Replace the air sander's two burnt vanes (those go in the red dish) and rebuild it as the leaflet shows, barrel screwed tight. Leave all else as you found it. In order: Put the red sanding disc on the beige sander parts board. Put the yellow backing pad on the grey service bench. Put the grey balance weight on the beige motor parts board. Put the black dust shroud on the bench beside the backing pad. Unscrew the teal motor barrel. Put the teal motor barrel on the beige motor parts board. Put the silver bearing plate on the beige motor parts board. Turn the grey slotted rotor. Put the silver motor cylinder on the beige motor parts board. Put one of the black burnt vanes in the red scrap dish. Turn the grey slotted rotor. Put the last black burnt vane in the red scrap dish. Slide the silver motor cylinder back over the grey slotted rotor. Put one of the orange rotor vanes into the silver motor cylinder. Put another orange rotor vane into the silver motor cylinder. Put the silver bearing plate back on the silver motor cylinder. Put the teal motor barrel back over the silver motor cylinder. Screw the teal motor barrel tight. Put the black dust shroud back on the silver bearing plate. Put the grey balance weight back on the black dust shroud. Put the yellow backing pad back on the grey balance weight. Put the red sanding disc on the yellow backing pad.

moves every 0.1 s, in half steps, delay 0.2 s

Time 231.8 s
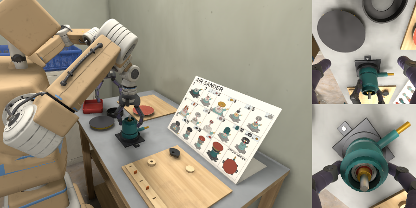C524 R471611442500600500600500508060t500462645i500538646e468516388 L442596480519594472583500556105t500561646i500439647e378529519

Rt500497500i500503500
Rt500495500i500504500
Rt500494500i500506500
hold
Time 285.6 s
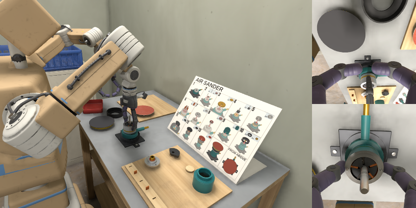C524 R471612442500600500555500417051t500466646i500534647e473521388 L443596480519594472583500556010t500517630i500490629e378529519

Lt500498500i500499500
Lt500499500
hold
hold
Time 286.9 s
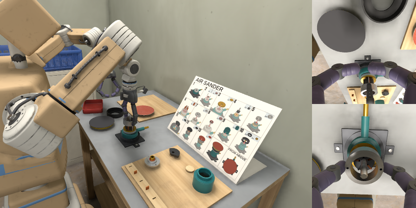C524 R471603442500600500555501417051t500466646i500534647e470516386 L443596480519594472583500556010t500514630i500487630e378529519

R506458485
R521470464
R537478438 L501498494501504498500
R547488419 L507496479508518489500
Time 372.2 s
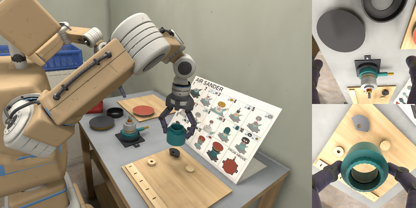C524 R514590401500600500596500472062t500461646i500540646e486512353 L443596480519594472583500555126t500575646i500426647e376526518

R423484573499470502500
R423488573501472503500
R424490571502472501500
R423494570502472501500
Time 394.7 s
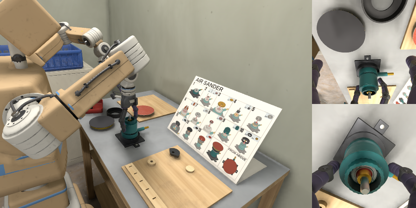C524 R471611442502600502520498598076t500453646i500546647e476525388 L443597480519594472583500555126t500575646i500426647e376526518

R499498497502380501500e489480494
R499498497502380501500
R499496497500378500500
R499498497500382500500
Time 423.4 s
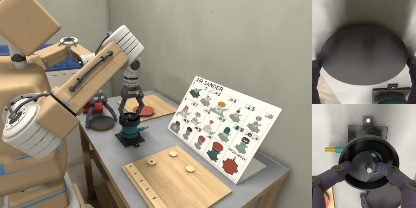C524 R473602443499600501417500445034t500474646i500524646e473520388 L433626469519594472583500556126t500574646i500425647e381544523

R497498496t500503499i500495499
Rt500499500i500501500 Lt500495500
R497494496t500497500i500503500 Lt500496500i500499500
R497478496t500497500i500503500 Lt500491503i500515504
R500460496t500499500i500501500 Lt500480505i500535505
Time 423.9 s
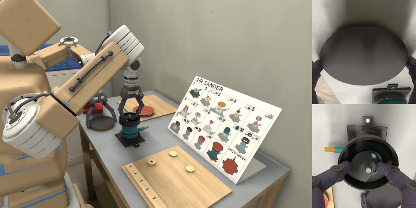C524 R473602443499600501417500445038t500472646i500526646e473520388 L433626469519594472583500556122t500569646i500430647e381544523

R505448487t500494500i500508500 Lt500470504i500551502
R511448479t500482500i500520500e482468482 L499494497i500548501
R521460464t500480500i500522500e493466469 L499480497t500469502i500547500
R528472451t500485500 L502460496
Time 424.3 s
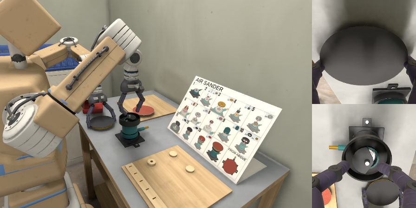C524 R474592441499600501417500445053t500464646i500534646e470514384 L433626469519594472583500556117t500567647i500434648e381544523

R532482444i500508500 L505430494
R532488442 L510408489
R531490442 L524398481e505438473
R531492442 L538400470e521438464
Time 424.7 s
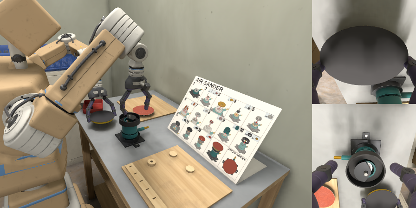C524 R481588431499600501416500445083t500450646i500550646e475510374 L434613469519594472583500556116t500568646i500435648e379536522

R533494441 L552410457e539444452
R535494442 L562424451
R532494444 L572442445
R532496444 L579456440
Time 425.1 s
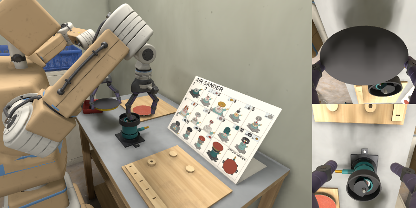C524 R488587419499600501417500445084t500449646i500550646e480509363 L444594461519594472583500556116t500568646i500435648e386524512

R532498442 L583470437
R531498446 L582486439
R527496453 L577506443
R519496465 L563524454
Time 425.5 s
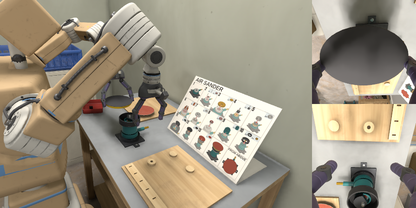C524 R495587407499600501417500445084t500449646i500550646e483509352 L462588448518594472583501555116t500568646i500435648e401520496

R508498481 L536532474
L511530492
L498518504
R496496500
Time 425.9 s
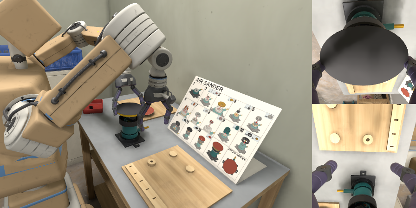C524 R498587402499600501416500445084t500449646i500550646e484509348 L472594442518594472583501555116t500568646i500435648e409524488

hold
hold
R497498501
hold
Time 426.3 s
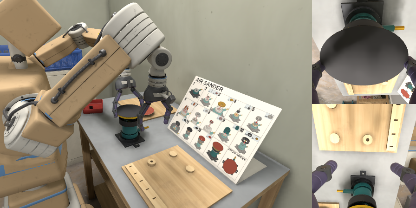C524 R498587402499600501416500445084t500449646i500550646e484509348 L472595442519594472583500556116t500568646i500435648e409524488

R496498503 L495498502
R494496503 L494498503
R494496503
hold
R497498501
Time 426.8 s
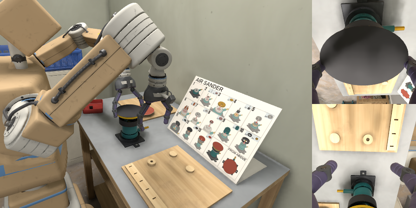C524 R498587403499600501417500445084t500449646i500550646e484509349 L471595442519594472583500556116t500568646i500435648e409524489

hold
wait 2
L498500499
L498506499499500497500
L496510498
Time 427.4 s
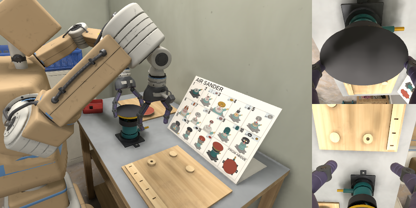C524 R498587403499600501417500445084t500449646i500550646e484509349 L471595442519594472583500556116t500568646i500435648e409525489

L496510500
L497508501
hold
hold
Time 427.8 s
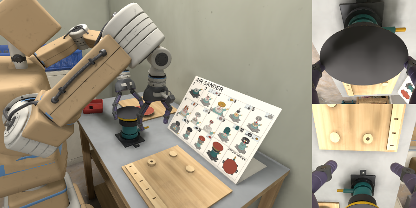C524 R498587403499600501417500445084t500449646i500550646e484509349 L471598442520594472583499556116t500567646i500435647e409526490

L497500501t500476504i500534503
Lt500492502i500512503
Lt500501500i500499500
Lt500503500i500497501
Lt500505500i500496501
Lt500506500i500496501
Lt500504500i500496500
Lt500501500i500498499
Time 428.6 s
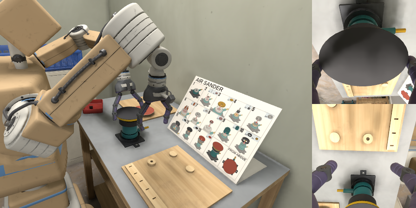C524 R498587403499600501417500445084t500449646i500550646e484509349 L471598442520594472583499556126t500574646i500428648e409526490

L496494500
L496484500
L497470501
L498462508500498500500
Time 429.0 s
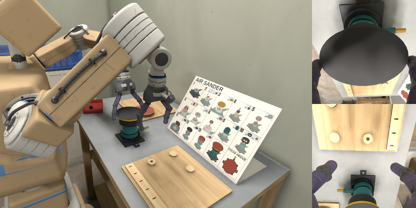C524 R498587403499600501417500445084t500449646i500550646e484509349 L471597442520594472583499556126t500575646i500426647e409526490

L500460521500494500500
L506468548500490500500
L512478576500484500500
L514488593500482500500
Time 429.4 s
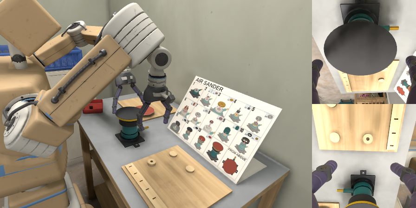C524 R498587403499600501417500445084t500449646i500550646e484509349 L472589447521594472581499559126t500575646i500426647e406522490

L514496598500482500500
L515504596500480500500
L516510599502480501500
L516518599502480501500
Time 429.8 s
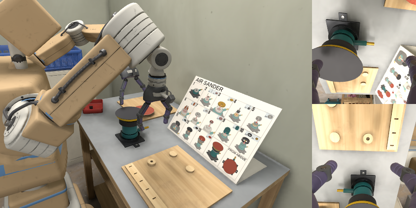C524 R498587403499600501417500445084t500449646i500550646e484509349 L476589468524594475572500570126t500575646i500426647e403523496

L514524593501480498500
L514532589501480498500
L513542586503480499500
L513554579503480499500
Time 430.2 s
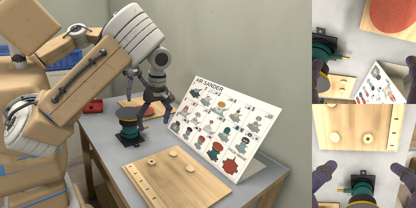C524 R498587403499600501417500445084t500449646i500550646e484509349 L480594489527594479561500579126t500575646i500426647e404528499

L510564566501482498500
L506574548500482500500
L502576530500482500500
L500560513501488498500
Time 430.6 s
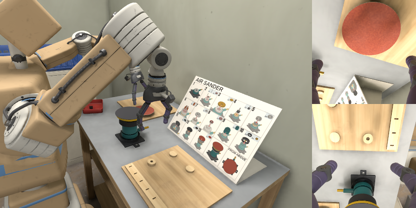C524 R498587403499600501417500445084t500449646i500550646e484509349 L483608504529594482550501587126t500575646i500426647e407537502

L498540504503494499500
L496518498
L496504498
hold
